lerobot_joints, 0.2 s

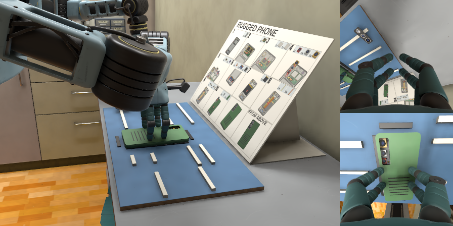R joints 68 19 -85 96 -110 88 -14, 416 1 40, 1 4 -100, 1 -100 -4, 48, tips 18 -32 130, 19 32 131, -19 33 131, -19 -32 129. L joints 48 69 -49 115 -103 89 100, 443 296 116, 12 -7 -99, 50 87 0, 12, tips 19 14 131, 19 -14 131, -19 -14 131, -19 14 131. Torso joints 758. Base. Camera 264 -749 384, 23 90 -36, 97 -24 2
{"right_j1.pos": 68.2, "right_j2.pos": 18.7, "right_j3.pos": -84.9, "right_j4.pos": 96.3, "right_j5.pos": -110.4, "right_j6.pos": 88.0, "right_j7.pos": -14.2, "right_grip.pos": 43, "right_thumb_x.pos": 18.4, "right_thumb_y.pos": -32.4, "right_thumb_z.pos": 129.7, "right_index_x.pos": 18.6, "right_index_y.pos": 31.6, "right_index_z.pos": 130.5, "right_middle_x.pos": -18.6, "right_middle_y.pos": 33.3, "right_middle_z.pos": 130.5, "right_ring_x.pos": -18.6, "right_ring_y.pos": -31.8, "right_ring_z.pos": 129.3, "left_j1.pos": 48.4, "left_j2.pos": 69.5, "left_j3.pos": -48.9, "left_j4.pos": 115.4, "left_j5.pos": -102.9, "left_j6.pos": 88.8, "left_j7.pos": 100.4, "left_grip.pos": 11, "left_thumb_x.pos": 18.7, "left_thumb_y.pos": 13.8, "left_thumb_z.pos": 131.2, "left_index_x.pos": 18.6, "left_index_y.pos": -14.1, "left_index_z.pos": 131.1, "left_middle_x.pos": -18.6, "left_middle_y.pos": -13.7, "left_middle_z.pos": 131.1, "left_ring_x.pos": -18.6, "left_ring_y.pos": 13.9, "left_ring_z.pos": 131.0, "t1.pos": 757.6, "forward.pos": 0.0, "left.pos": 0.0, "turn_left.pos": 0.0}

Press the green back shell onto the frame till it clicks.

{"right_j1.pos": 68.2, "right_j2.pos": 17.7, "right_j3.pos": -85.9, "right_j4.pos": 94.6, "right_j5.pos": -110.6, "right_j6.pos": 89.0, "right_j7.pos": -14.1, "right_grip.pos": 44, "right_thumb_x.pos": 18.4, "right_thumb_y.pos": -33.4, "right_thumb_z.pos": 130.9, "right_index_x.pos": 18.6, "right_index_y.pos": 31.8, "right_index_z.pos": 130.5, "right_middle_x.pos": -18.6, "right_middle_y.pos": 31.2, "right_middle_z.pos": 130.6, "right_ring_x.pos": -18.6, "right_ring_y.pos": -31.9, "right_ring_z.pos": 130.3, "left_j1.pos": 48.7, "left_j2.pos": 69.1, "left_j3.pos": -49.0, "left_j4.pos": 114.9, "left_j5.pos": -102.9, "left_j6.pos": 89.2, "left_j7.pos": 100.2, "left_grip.pos": 11, "left_thumb_x.pos": 18.8, "left_thumb_y.pos": 14.0, "left_thumb_z.pos": 131.3, "left_index_x.pos": 18.6, "left_index_y.pos": -14.4, "left_index_z.pos": 131.2, "left_middle_x.pos": -18.6, "left_middle_y.pos": -13.8, "left_middle_z.pos": 131.1, "left_ring_x.pos": -18.6, "left_ring_y.pos": 14.4, "left_ring_z.pos": 131.3, "t1.pos": 756.4, "forward.pos": -0.1, "left.pos": 0.1, "turn_left.pos": 0.0}
